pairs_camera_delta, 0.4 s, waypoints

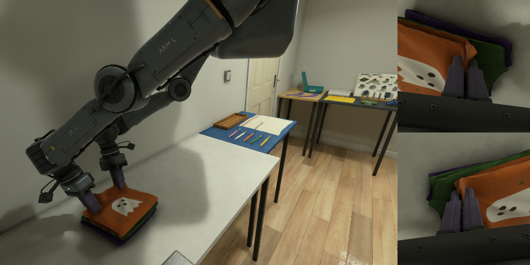R -305 206 754, 22 97 13, 85 -12 -52, 7. L -350 252 649, 35 86 36, -84 12 52, 9. Base. Camera 1393, -3 -92 -40

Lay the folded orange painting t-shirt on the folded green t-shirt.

R: position x=+0 y=+4 z=+2 rotation rx=-0.3 ry=+0.3 rz=-0.6 grip=-3 | L: position x=+1 y=+5 z=+2 rotation rx=-0.4 ry=+0.3 rz=-0.6 grip=-4
